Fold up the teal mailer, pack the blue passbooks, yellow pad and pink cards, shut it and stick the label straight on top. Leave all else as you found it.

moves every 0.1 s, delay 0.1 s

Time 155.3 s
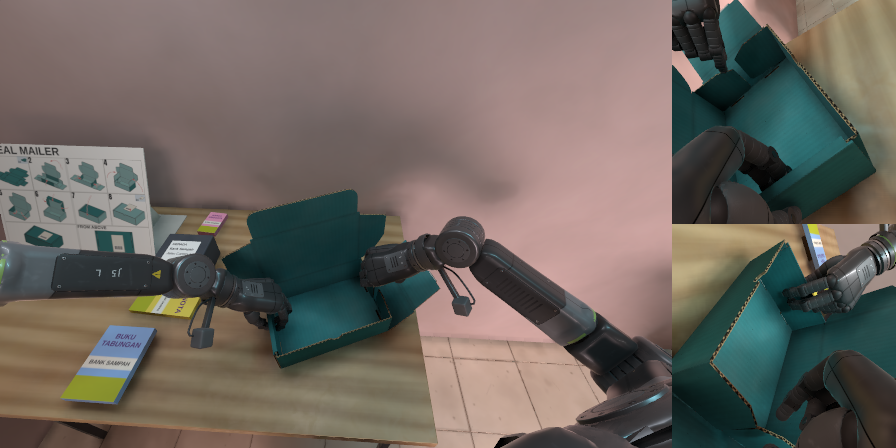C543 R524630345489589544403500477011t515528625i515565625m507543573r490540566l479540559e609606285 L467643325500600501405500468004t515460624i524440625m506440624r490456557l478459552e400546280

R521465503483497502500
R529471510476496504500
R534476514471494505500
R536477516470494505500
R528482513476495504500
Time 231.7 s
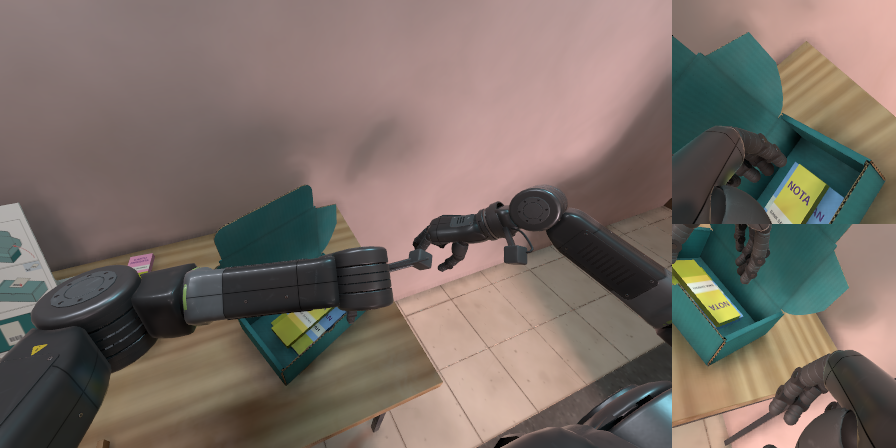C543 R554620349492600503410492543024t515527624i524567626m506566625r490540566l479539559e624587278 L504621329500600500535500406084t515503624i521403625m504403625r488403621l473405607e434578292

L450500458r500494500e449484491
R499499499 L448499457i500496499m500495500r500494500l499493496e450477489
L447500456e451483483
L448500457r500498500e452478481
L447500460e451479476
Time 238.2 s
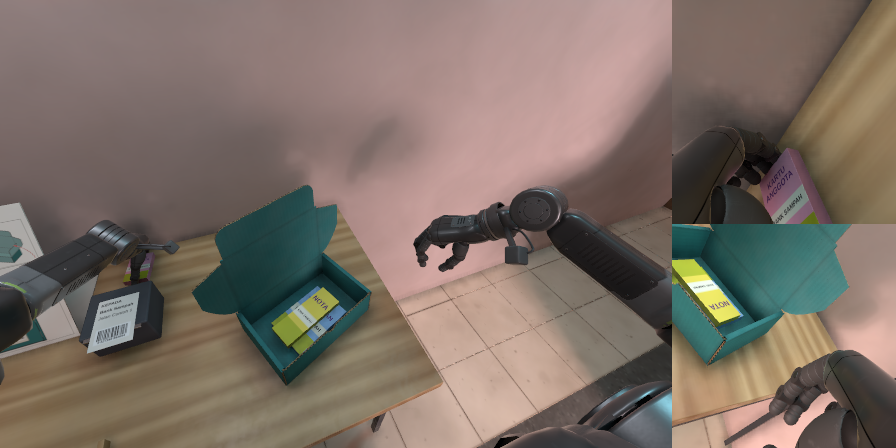C543 R554620349492600503410492543024t515527624i524567626m506566625r490540566l479539559e624588277 L371651369467594492527501404086t515503625i520403625m504402625r487406622l472407608e399576277

Lr500503500
Lr500503500
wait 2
L499491497
L499478497
L498459499e485473495
L500448498e482468491
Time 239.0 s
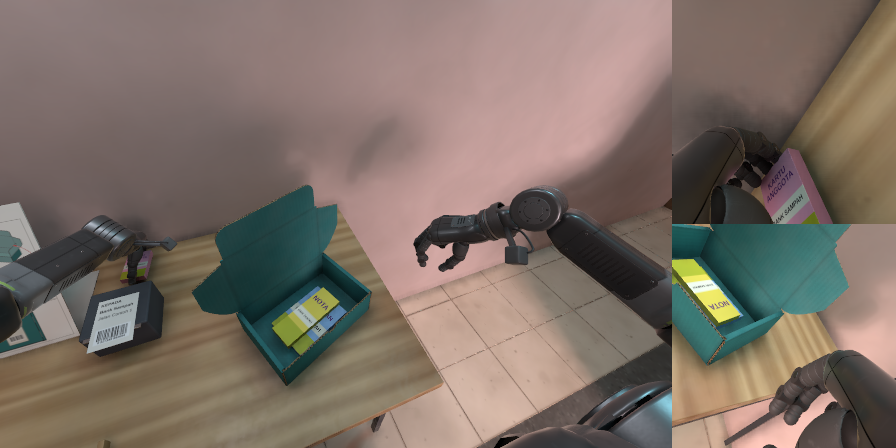C543 R554620349492600503410492543024t515527624i524567626m506566625r490540566l479539559e624588277 L371646368467594491527500404085t515504625i521404625m504403625r487409621l472409609e398574275

L503443492e478465486
L508447483e475465480
L515461467
L523478453
L528490443
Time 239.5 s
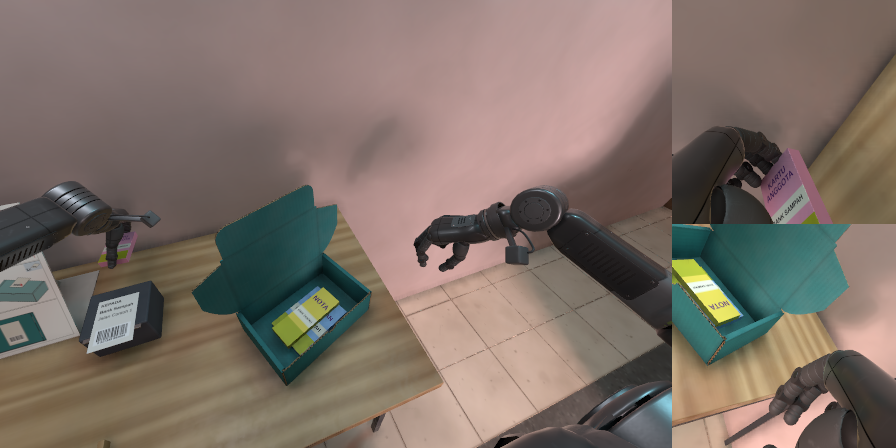C543 R554620349492600503410492543024t515527624i524567626m506566625r490540566l479539559e624588277 L375624361467594491527500404085t515504625i521404625m504403625r487410621l472409609e386558268

L530494441e474488461
L531496440
L532496441
L531497442
L531497443e487498471
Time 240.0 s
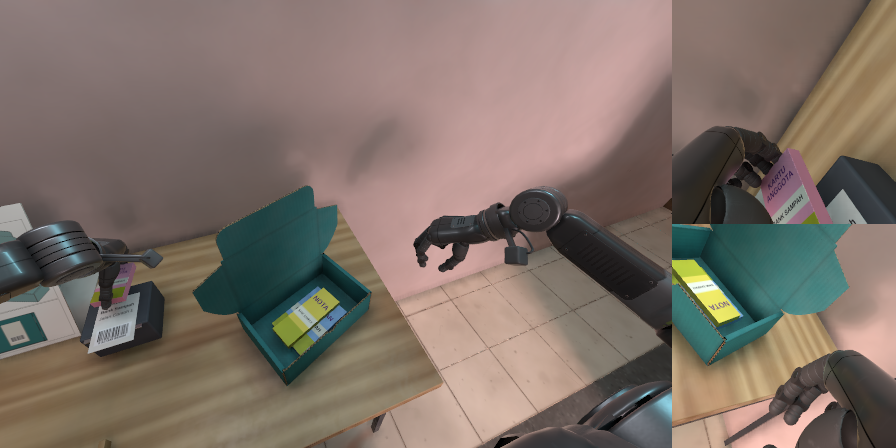C543 R554621349492600503410492543024t515527624i524567626m506566625r490540566l479539559e624588278 L390622334467594492527501404085t515504625i521404625m504403625r487410621l472409609e374554250

L533499442e491498477
L535499444499499499500e494500483
L539499448499497500500e498502495
L544500453499494500500e504505511
L550501461499491500500e511506531
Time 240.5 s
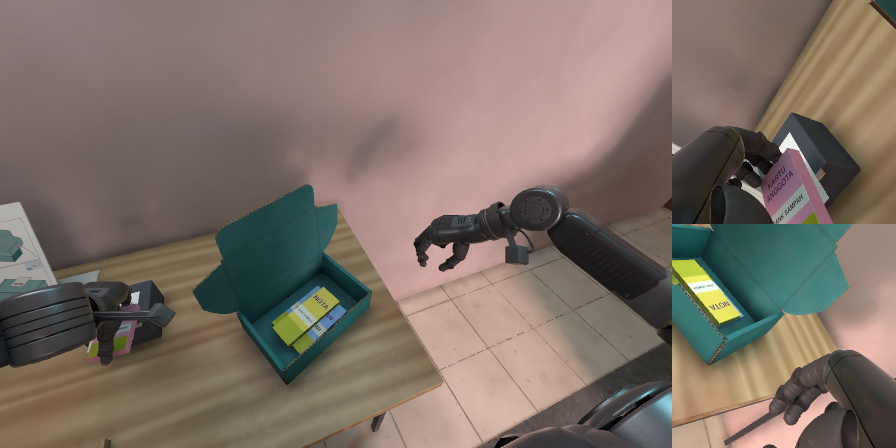C543 R554620349492600503410492543024t515527624i524567626m506566625r490540566l479539559e624588278 L407620308467594491529501404085t515504625i521404625m504403625r487410621l472409609e370554240

L555502469499489499500e522509549
L559503475499487500500e534512564
L562502478499486500500e546506572
L563502484499486500500e561495575
L563503492499486500500e571485571
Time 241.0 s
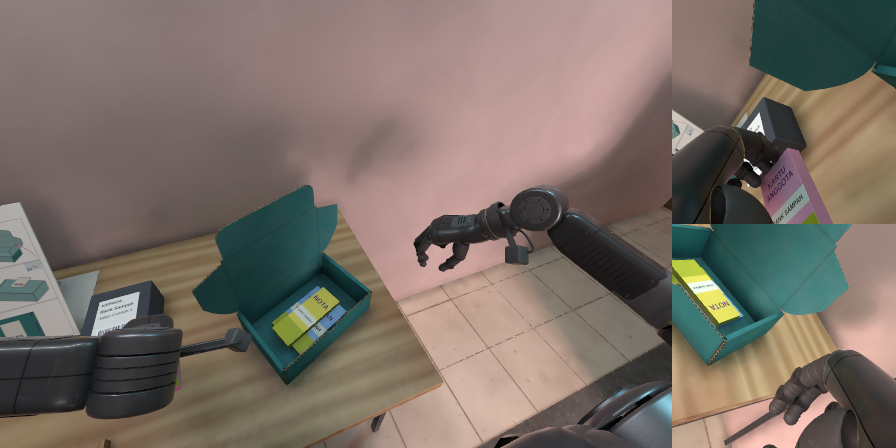C543 R554620349492600503410492543024t515527624i524567626m506566625r490540566l479539559e624587278 L434621294470594485547500412085t515504625i521404625m504403625r487410621l472409609e382557262

L561502506499487500500t501480501i499517501r500502500e576477560
L559502520499489500500e574474547
L553501533500492500500e568470534
L547501541500494499500e559484523
L545501546500495499500e545512517
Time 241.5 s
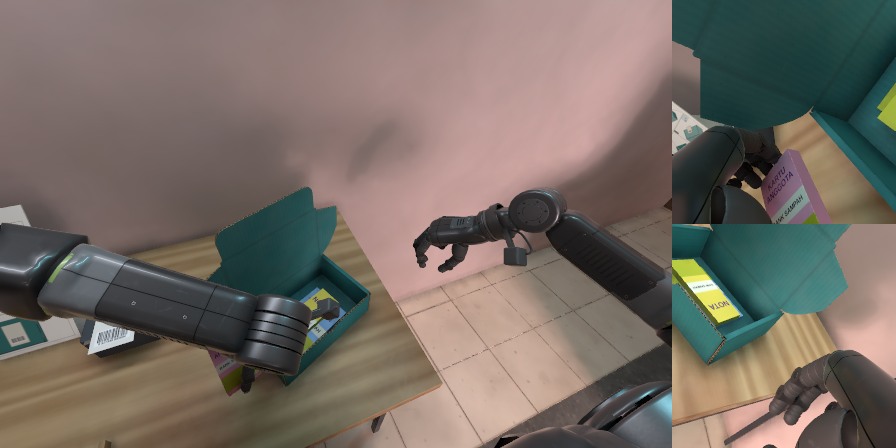C543 R554621349492600503410492543024t515527624i524567626m506566625r490540566l479539559e624587277 L461623302473594479562500421085t516504625i520405625m504404625r487411621l472409609e414548288

L544499548500495499500e537536513
L543501547500495499500e540545511
L542503546501495500500e543545507
L537510541501496500500e545537504
L529516534501497500500t500478502i500515501m501506500e539531500
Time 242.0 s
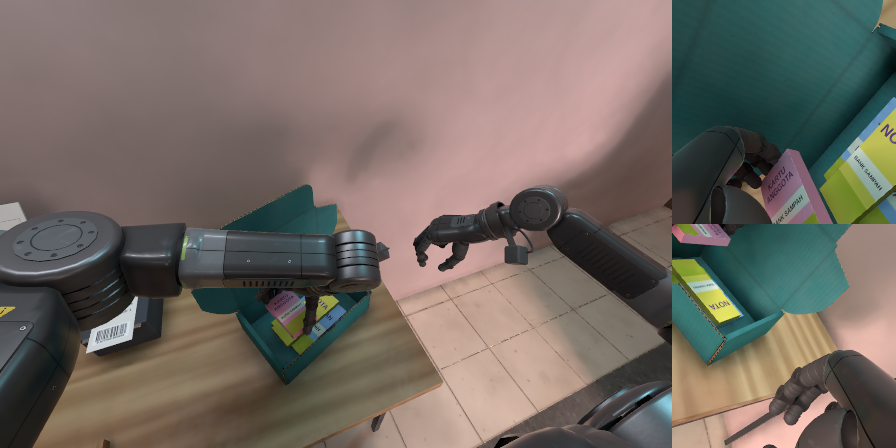C543 R554620349492600503410492543024t515527624i524567626m506566625r490540566l479539559e624587277 L482623324475594476569499427085t516504625i520405625m504404625r487411621l472409609e435560295

L516514520e525519499
hold
hold
L498500499
hold
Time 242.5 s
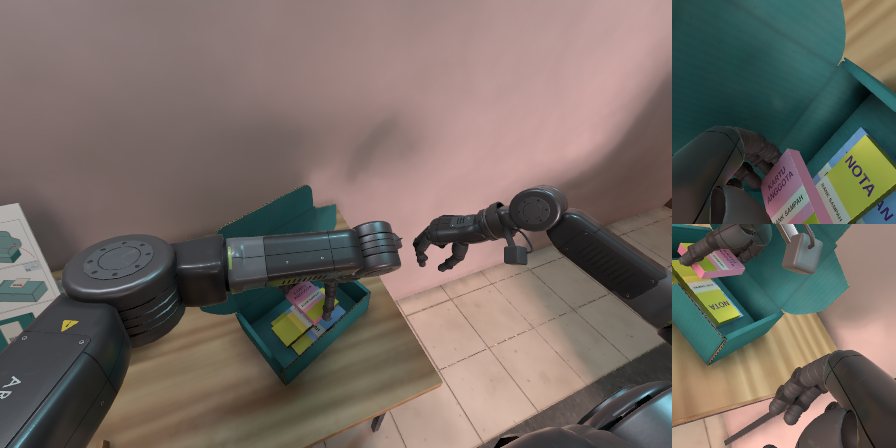C543 R554620349492600503410492543024t515527624i524567626m506566625r490540566l479539559e624587277 L488628331476594476570500428085t516504625i520404625m504404625r487411621l472409609e445568295

L497505502
L494514506e500516497
L492525507e500524495
L495533504e503532493
L497531501e506530493
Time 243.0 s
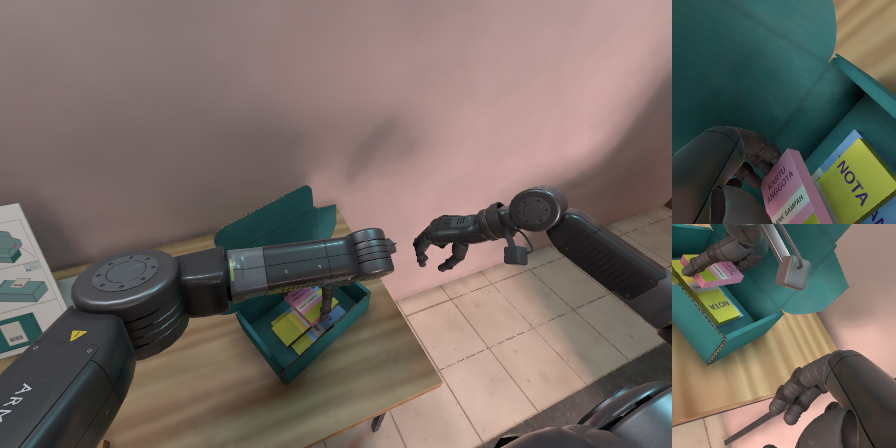C543 R554620349492600503410492543024t515527624i524567626m506566625r490540566l479539559e624587277 L486635334476594476570500429085t516504625i521404625m504404625r487410621l472409609e445573294

L500524499e505525493
L500513499e504514495
hold
L499501499
L499499499
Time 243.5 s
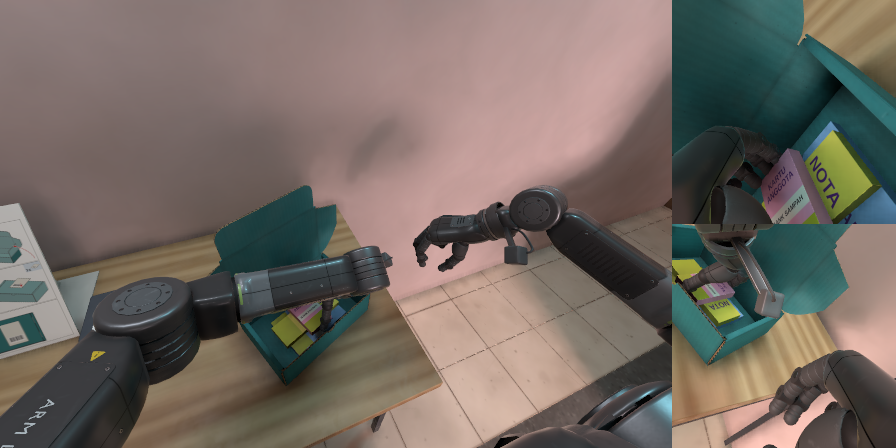C543 R554620349492600503410492543024t515527624i524567626m506566625r490540566l479539559e624587277 L486643334476594476570500428085t516504625i521404625m504404625r487410621l472409609e446582291

hold
Lt499484502i499511501m500505500r501501500
Lt500495501i500504501m500502500r500501500
Lt500501500i500499500m500499500r500499500
Lt500501500i500499500r500498500l500499499
Lt500501500i500498500m500498500r500497500l500498499
Lt500501500i500498500m500497500r500497500l500496499
Lt500504499i500494500m500494500r500493500l500493497
Lt500506498i500492499m500493500r500490500l500489495
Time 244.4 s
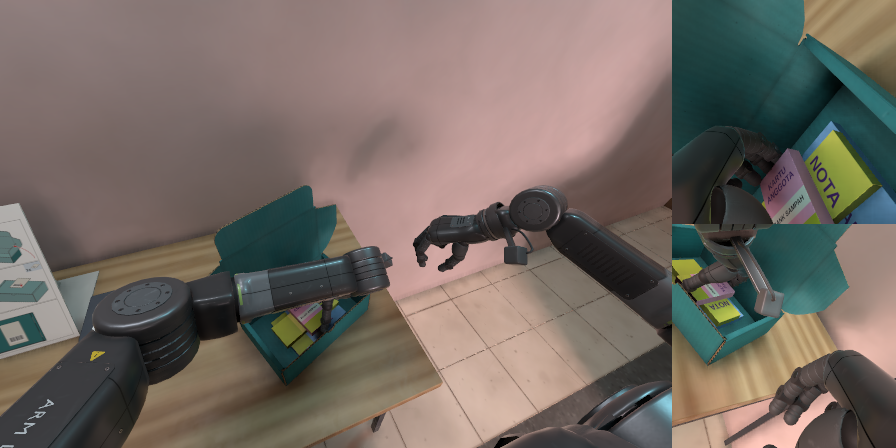C543 R554620349492600503410492543024t515527624i524567626m506566625r490540566l479539559e624587277 L486643334476594476570500428092t516508624i520401625m504401625r488407621l472407608e446582291

Lt500504499i500495500r500488500l500490495
Lt500501500
hold
hold
hold
hold
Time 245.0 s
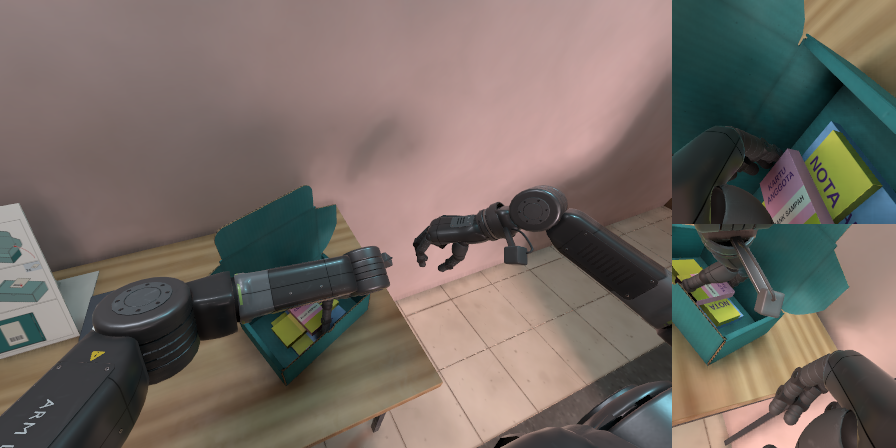C543 R554620349492600503410492543024t515527624i524567626m506566625r490540566l479539559e624587277 L486643334476594476570500428096t516512623i520396625m504395625r488394622l472397603e446582291

L499485499
L499471499
L501461497e496479506
L504461494e500470508
L507460491e503460509
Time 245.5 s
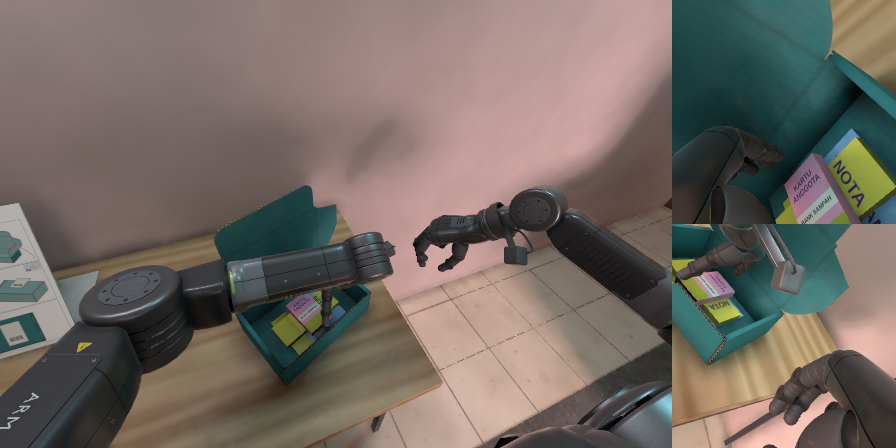C543 R554620349492600503410492543024t515527624i524567626m506566625r490540566l479539559e624587277 L487633333476594476570500428096t516512623i520397625m504395625r488394622l473397603e444578292

L509462489e507458508
L507474491e507470505
hold
hold
hold
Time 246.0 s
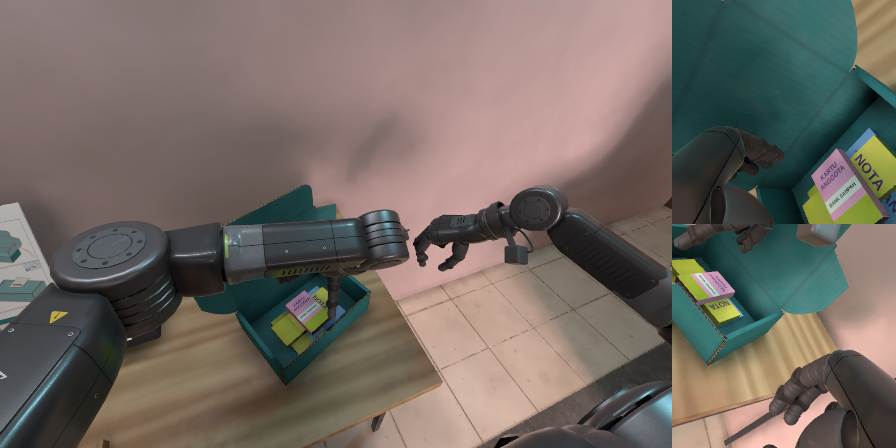C543 R554620349492600503410492543024t515527624i524567626m506566625r490540566l479539559e623587277 L490621330476594476570500428096t516512623i520397625m504395625r488394622l473397603e445563295

hold
hold
B499497502
B497489509
B495478519
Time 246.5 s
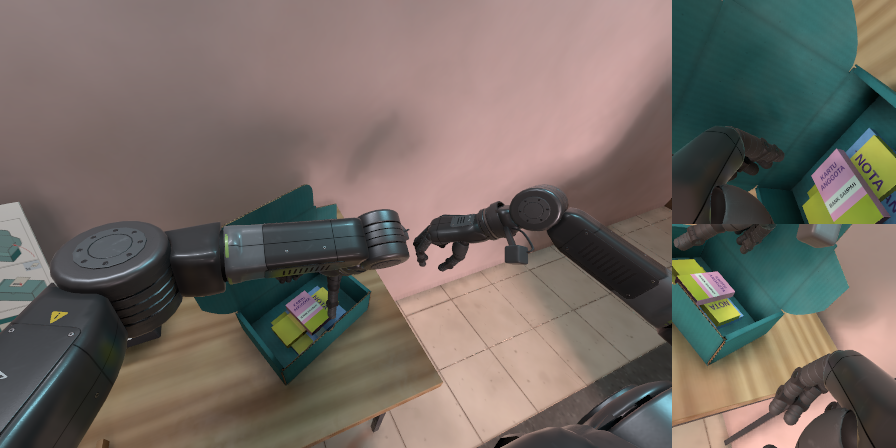C543 R554620349493600503410492543024t515527624i524567626m506566625r490540566l479539559e624587277 L490621330476594476570500428096t516512623i520397625m504395625r488394622l473397603e446563296

B492467529
B490458536
B488451541
B488447544
B488448544
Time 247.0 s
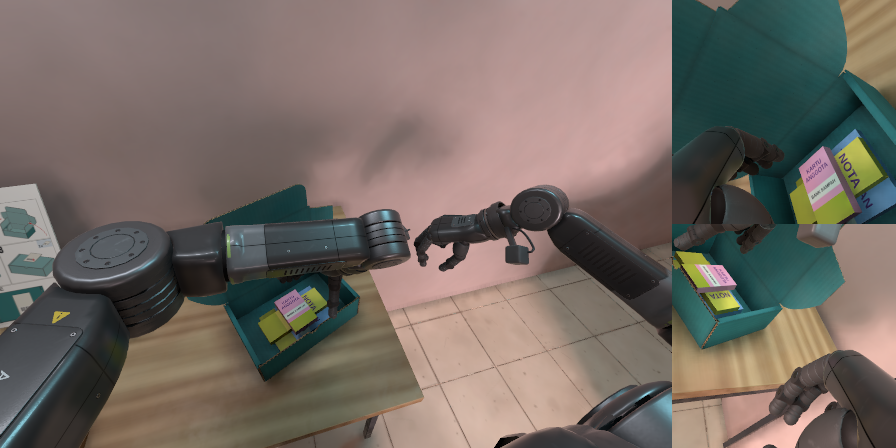C543 R554620349492600503410492543024t515527624i524567626m506566625r490540566l479539559e622587275 L490621330476594476570500428096t516512623i520397625m504395625r488394622l473397603e444563296

B489450543
B490457538
L496499500 B492465531
B494475522
B496487511
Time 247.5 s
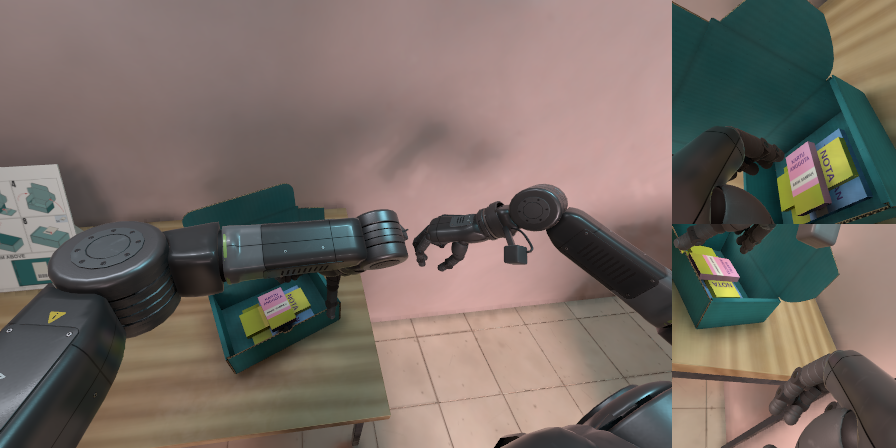C543 R553620349492600503410492543024t515527624i524567626m506566625r490540566l479539559e621587276 L489621330476594476570500428096t516512623i520397625m504395625r488394622l473397603e443563295

hold
hold
hold
hold
hold
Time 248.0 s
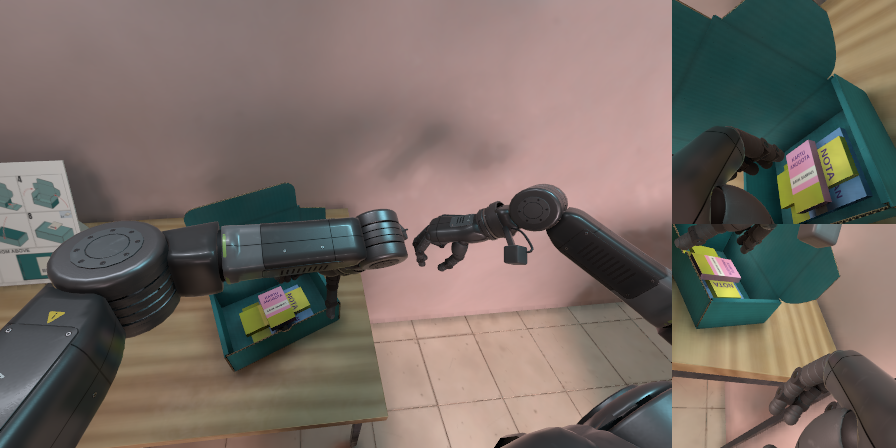C543 R554620349493600503410492543024t515527624i524567626m506566625r490540566l479539559e624587278 L490621330476594476570500428096t516512623i520397625m504395625r488394622l473397603e446563296

hold
hold
hold
hold
hold
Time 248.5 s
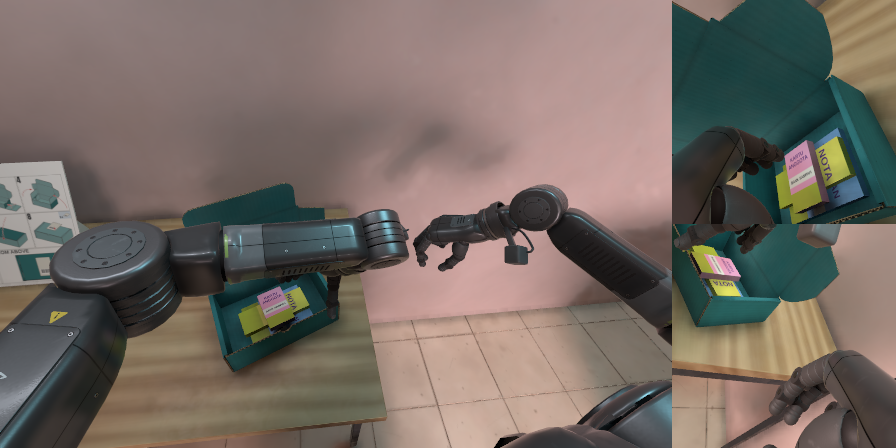C543 R554620349492600503410492543024t515527624i524567626m506566625r490540566l479539559e624587277 L490621330476594476570500428096t516512623i520397625m504395625r488394622l473397603e445563295

hold
hold
Rt500495501i500507501m501503501r500500501
Rt499482502i499520502m500514502r500499514l501498506
Rt500471501i498530501m499524503r498510540l500502529
Rt500468498i497528498m498528501r497543553l496528547
